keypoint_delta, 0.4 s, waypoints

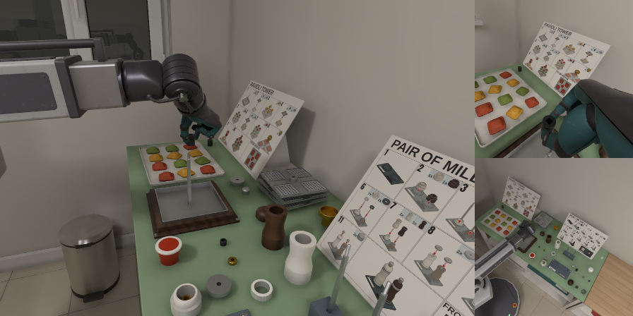R -107 253 711, -33 89 30, 66 -1 75, 2, tips 15 31 121, 16 62 122, 7 33 71, -8 29 64, -17 31 57. Base. Camera 452, 2 40 92, 100 -4 0

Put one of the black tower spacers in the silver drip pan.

R498501471500500499493500493t502512496i502489497m500500499r499500499l500500501 B500500500
